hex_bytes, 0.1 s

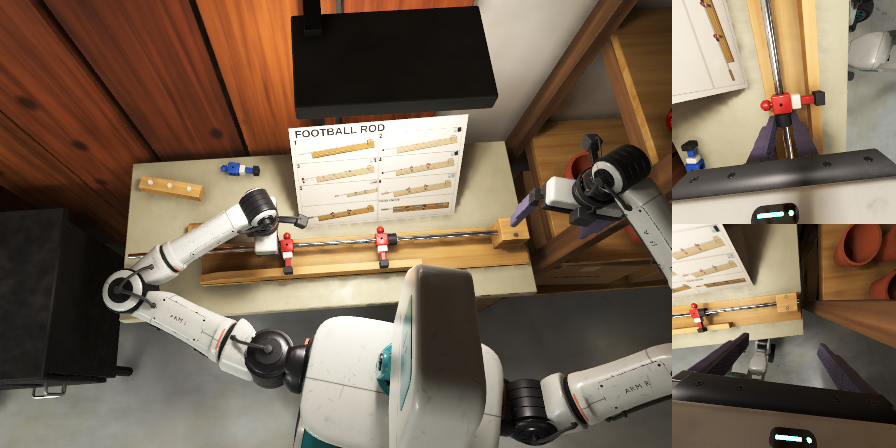R 437 913 327, 0 100 0, 98 0 -19, 128. L -156 1143 356, 0 100 0, 7 0 -100, 28. Base. Camera 1216, 0 94 34, 100 0 0

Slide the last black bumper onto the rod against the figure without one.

800800800800800800000800800800800800800A28800800800
